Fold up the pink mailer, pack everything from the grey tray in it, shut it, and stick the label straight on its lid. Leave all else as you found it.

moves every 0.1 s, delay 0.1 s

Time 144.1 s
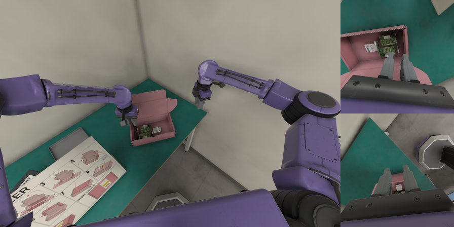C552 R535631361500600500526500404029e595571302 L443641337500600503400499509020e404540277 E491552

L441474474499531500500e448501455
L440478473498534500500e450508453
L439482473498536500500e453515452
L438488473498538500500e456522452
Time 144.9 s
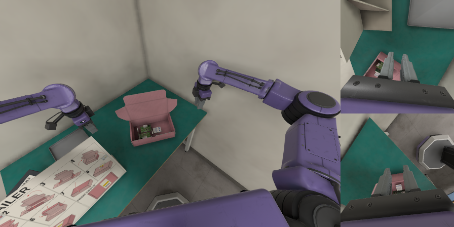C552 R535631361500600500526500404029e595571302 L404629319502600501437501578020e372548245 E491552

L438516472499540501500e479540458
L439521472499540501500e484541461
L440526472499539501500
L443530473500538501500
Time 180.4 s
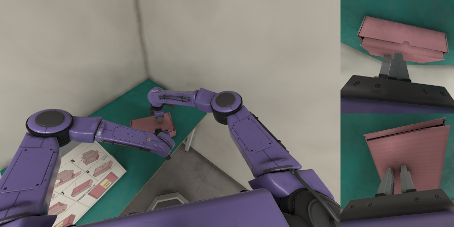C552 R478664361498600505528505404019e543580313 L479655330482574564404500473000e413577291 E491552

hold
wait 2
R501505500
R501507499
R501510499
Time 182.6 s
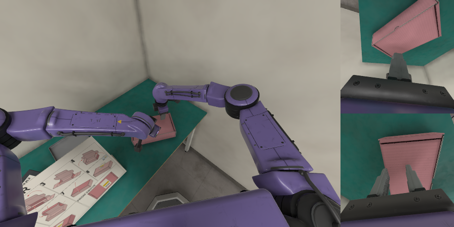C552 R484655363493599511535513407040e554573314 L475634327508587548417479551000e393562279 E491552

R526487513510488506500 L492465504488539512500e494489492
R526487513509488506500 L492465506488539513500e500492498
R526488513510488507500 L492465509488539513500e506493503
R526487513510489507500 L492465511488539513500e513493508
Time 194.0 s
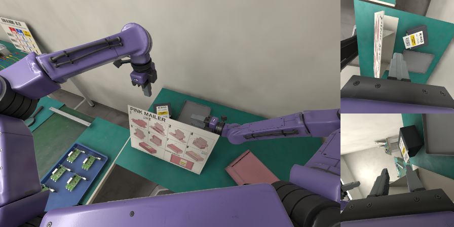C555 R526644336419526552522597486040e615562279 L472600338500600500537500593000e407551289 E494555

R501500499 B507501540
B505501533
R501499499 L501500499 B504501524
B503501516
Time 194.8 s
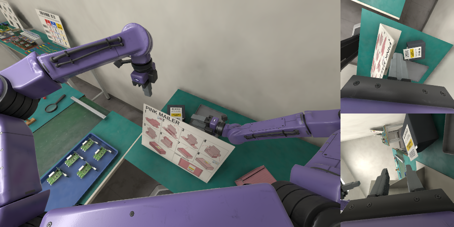C555 R527644335419526552522597486040e614562282 L473600338500600500537500593000e406551288 E494555

hold
hold
hold
hold
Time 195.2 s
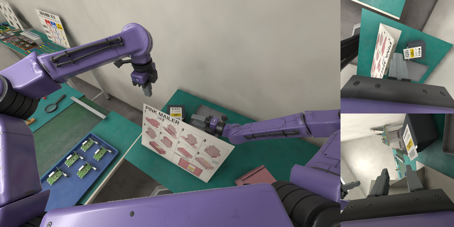C555 R527644336419526552522597486040e614562282 L473600338500600500537500593000e406551288 E494555

hold
R494511502
R488523504500501500500
R483533506
R482535507500502500500
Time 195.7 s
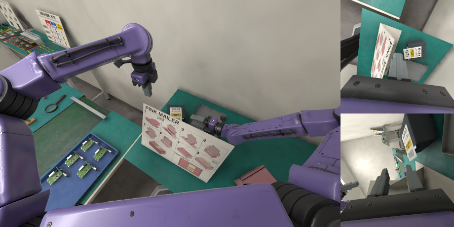C555 R525647336419526553522597486040e612564285 L473600338500600500537500593000e406551288 E494555

R481534507
R481533507
R480527507500501500500
R480520509
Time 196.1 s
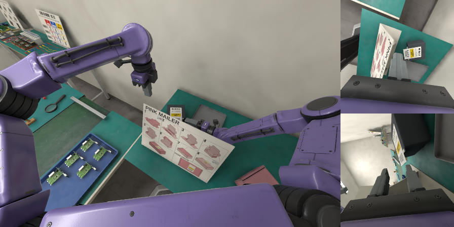C555 R519659338420526554521597486040e605573293 L473600338500600500537500593000e406551288 E494555

R480512509
R481507510
R481504509
R481502509
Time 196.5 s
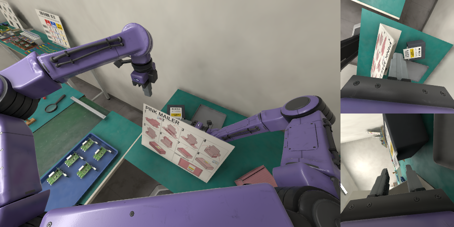C555 R512664342420525554521597486040e598579299 L473600338500600500537500593000e406551288 E494555

R481502509
R482501509
R487501506
hold
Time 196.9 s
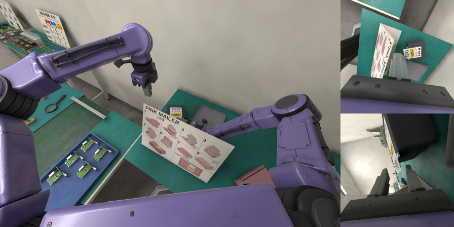C555 R505665345420526554521597486040e592580302 L473600338500600500537500593000e406551288 E494555

hold
hold
hold
hold
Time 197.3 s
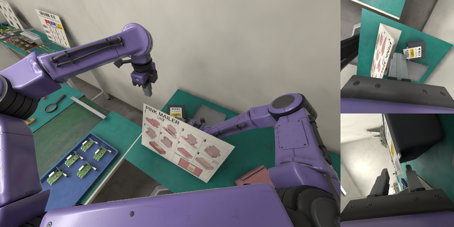C555 R504665346420526554521597486040e591580303 L473600338500600500537500593000e406551288 E494555

R500500500500500500460
hold
hold
hold
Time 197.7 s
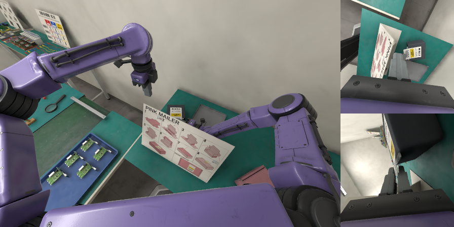C555 R504665346420526554521597485004e591580302 L473600338500600500537500593000e406551288 E494555

R500500500
hold
hold
R502489498
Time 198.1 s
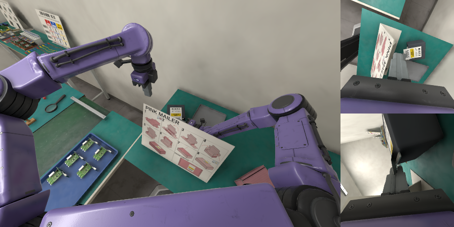C555 R504665346420525554520597485004e591581303 L473600338500600500537500593000e406551288 E494555

R504478496e514484493
R505468494
R506465493
R509465492500500500500
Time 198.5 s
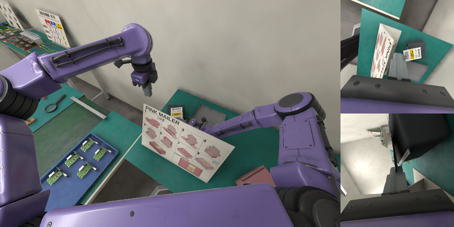C555 R505660345420526554521597485004e595577300 L473600338500600500537500593000e406551288 E494555

R514467492
R523472490
R531478488
R539485485e536490464
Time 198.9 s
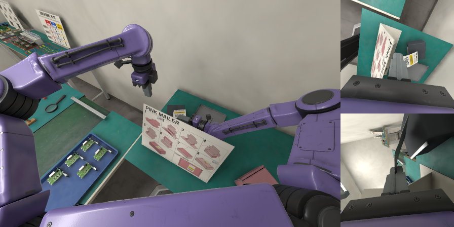C555 R509649342420526555521597485004e602569295 L473600338500600500537500593000e406551288 E494555

R544490484
R546493484
R543494485
R529496490
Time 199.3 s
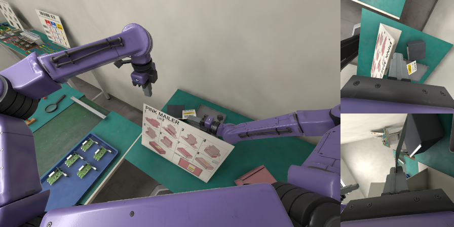C555 R523644337420526555521597485004e614565282 L473600338500600500537500593000e406551288 E494555

R515498495
hold
hold
hold
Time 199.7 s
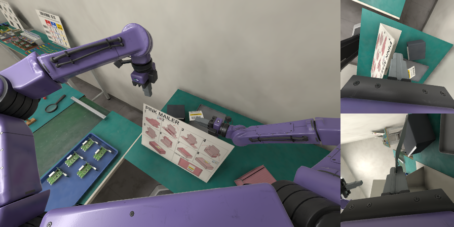C555 R531643334420526554521597485004e619564275 L473600338500600500537500593000e406551288 E494555

B500500499
B500500496
B498500489
B497500480
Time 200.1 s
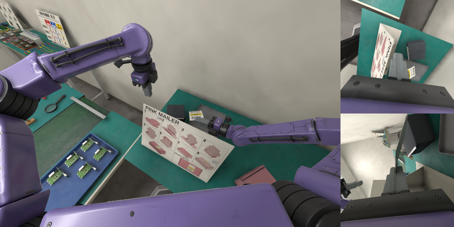C555 R531643334420526554521597485004e619564275 L473600338500600500537500593000e406551288 E494555

B495500471
L502499499 B494500464
R501500499 B491500456
B490500449
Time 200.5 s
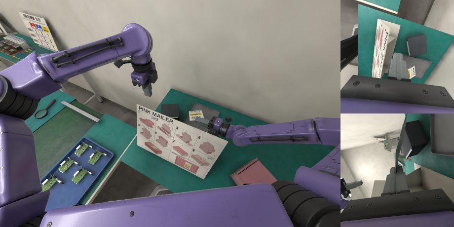C555 R531643334420526554521597485004e619564275 L473600338500600500537500593000e406551288 E494555

R501500499 L501500499 B489501443
R501499499 B489501436
L501500500 B487501430
B486501424
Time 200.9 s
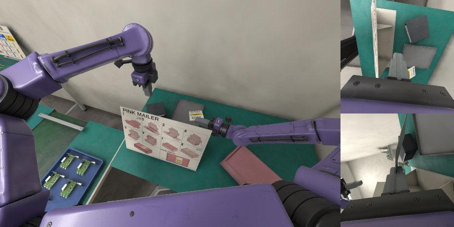C555 R531643334420526554521597485004e619564275 L473600338500600500537500593000e406551288 E494555

B486501420
B486501416
R500500499 B485501413
L500500500 B484502410
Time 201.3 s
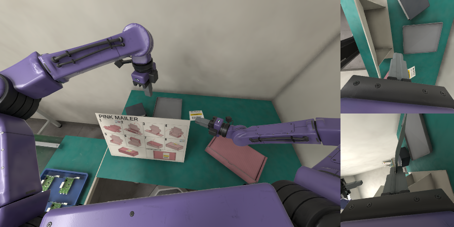C555 R531643334420526554521597485004e619564275 L473600338500600500537500593000e406551288 E494555

B484502409
R501499499500501500500 B484502409
B484502411
B484502412
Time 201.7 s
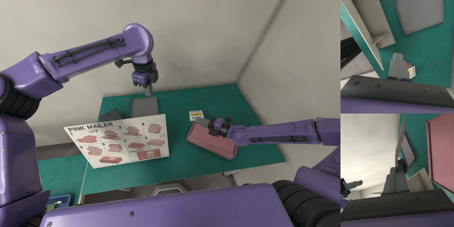C555 R531643334420526555521597485004e619564275 L473600338500600500537500593000e406551288 E494555

B485502414
B486502418
R499500500 B487502422
L499500500 B487502426
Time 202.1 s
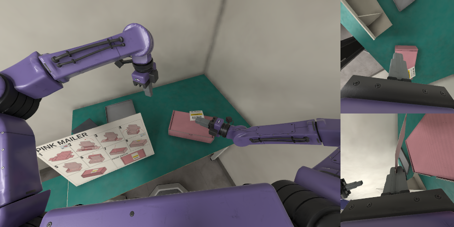C555 R531643334421526555521597485004e621564270 L473600338500600500537500593000e409551290 E494555

B488502431
B489502438
B491502445
R498500500 L498500500 B492502451
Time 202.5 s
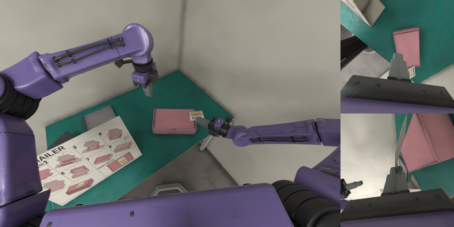C555 R531643334421526555521597485004e619564275 L473600338500600500537500593000e406551288 E494555

B494501459
B495501467
B496501475
R499500501 B497501482
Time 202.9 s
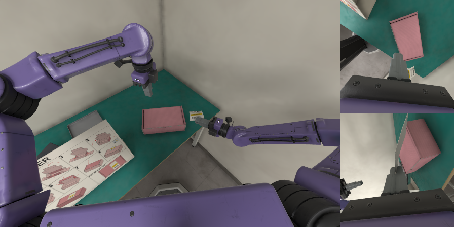C555 R531643334421526555521597485003e619564275 L473600338500600500537500593000e406551288 E494555

R498500501500499500500 L498500499
L498500500
R498500501
hold
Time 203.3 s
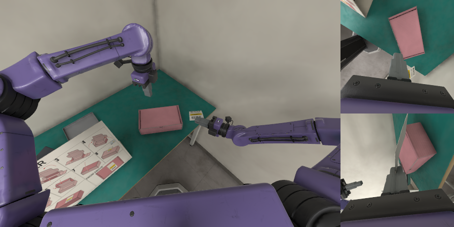C555 R530643334420526554521597485003e619564276 L473600338500600500537500593000e405551288 E494555

hold
hold
hold
hold
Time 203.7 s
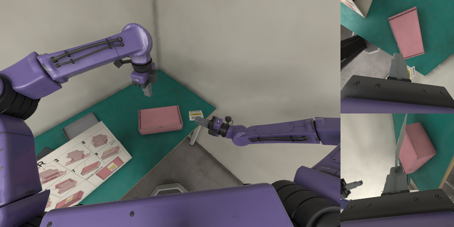C555 R531643334420526554521597485003e619564275 L473600338500600500537500593000e406551288 E494555

hold
hold
hold
hold
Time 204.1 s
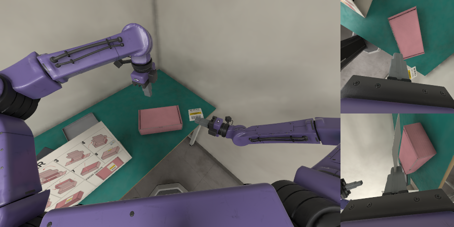C555 R531643334420526554521597485000e619564275 L473600338500600500537500593000e406551288 E494555

R483500504498498502500 L504515511500494500500 B500500500
R466501509497497505500 L508531522501488500500
R450502513495496507500 L511545532501483500500
R447503515495496508500 L511548536502481500500e523524515
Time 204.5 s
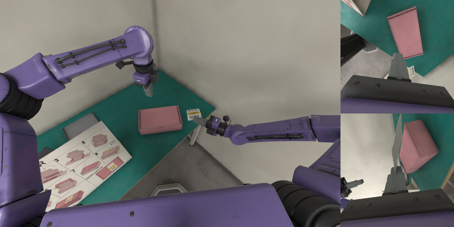C555 R526643336419525553519597484000e616564280 L474603341500600500532500595000e408552290 E494555

R447501514495495508500 L511548535502481500500e526526515
R447500513495495508500 L512546533502481500500e529527514
R448500512495496508500 L512546532502481500500e532525512
R449501511495496507500 L512546533502481499500e533527510
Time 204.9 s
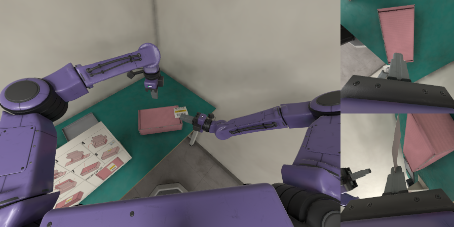C555 R509644340414520547511597479000e604567293 L478620352499600501510499599000e417560294 E494555

R454505510496497506500 L511546531503483499500e533527509
R459509507497498504500 L509545527502486499500e531528506
R466514504 L507543519502490500500e525526503
R472515500 L504540512502493500500
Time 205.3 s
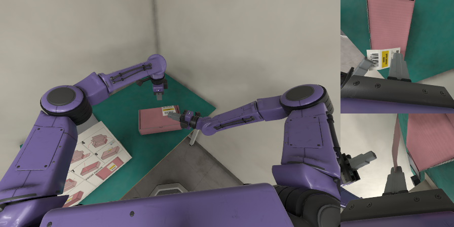C555 R494644343411516542505597475000e591571302 L481633362500600502492498600000e429569297 E494555

R482511499500500500500 L502538506
R491506499 L501535503
L500524501
hold
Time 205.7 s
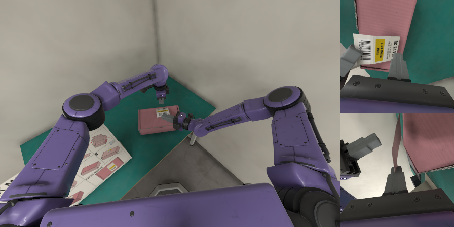C555 R485649344410515542504597474000e585576306 L483648366499600503484497599000e434577298 E494555

hold
hold
hold
L500500500
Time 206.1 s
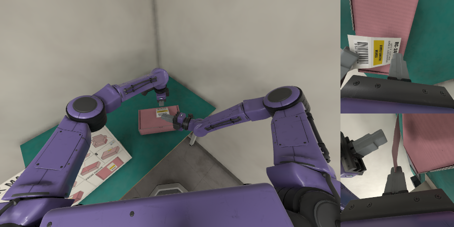C555 R485649344410515542504597474000e585576306 L483651366499600504484496599000e435578298 E494555

hold
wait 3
R500505502 L500505500
R500510503 L500511499
R500514503 L500516499
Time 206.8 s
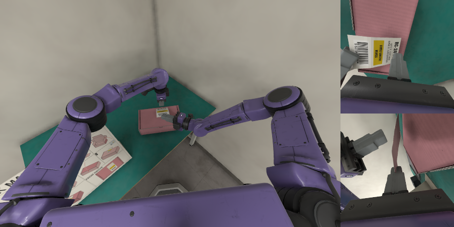C555 R485649344410515542504597474000e585576306 L483652366499600504484496599000e435578298 E494555

R500515501 L500517499
R500514499 L500518500
R500514496 L500519499
R501513495 L500521499
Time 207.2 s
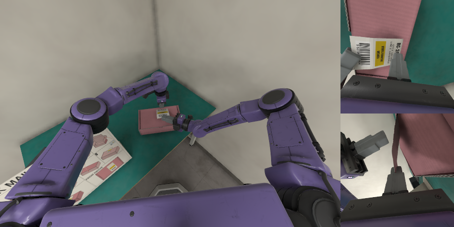C555 R485654345410515542504596474000e583579306 L483657366499600504484496599000e436581298 E494555

R501512495 L500520499
R501508496 L500519499
L500515500
L500510500
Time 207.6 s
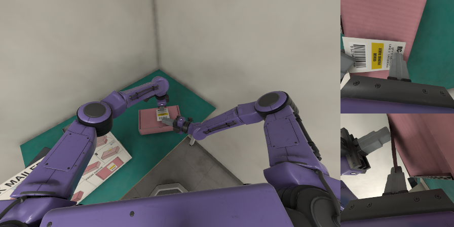C555 R485658343410515542504597474000e582582306 L483664366499600504484496599000e438585297 E494555

hold
hold
hold
R500500499500499500512
